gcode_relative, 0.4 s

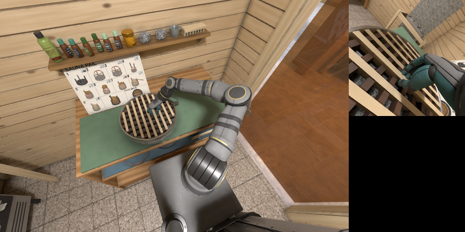R 462 74 80, 1 10 -99, -2 99 10, 9, tips 12 29 104, 20 50 105, 6 50 104. Base. Head -22 56. Camera 5 132 720, 51 -21 -83, -37 -93 0

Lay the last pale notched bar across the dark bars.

G91 G1 X0.0 Y0.0 Z0.0 A0.0 B0.0 C0.0 S14.5
M100 (thumb) -0.5 -10.2 2.3
M100 (index) 0.6 6.5 1.3
M100 (middle) 0.2 6.6 1.6
